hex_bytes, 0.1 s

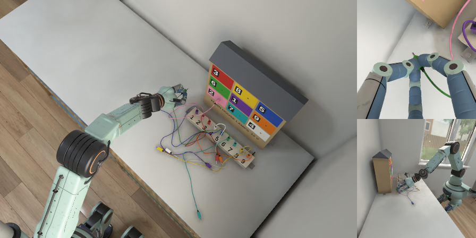R 29 1189 612, 61 57 55, -35 82 -46, 1, tips 0 -3 144, 11 4 146, -10 3 146. Base. Camera 1284, 1 92 38, 100 -1 0

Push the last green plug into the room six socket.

89E81B6D1803827754F34800800800800800800800800800800800800
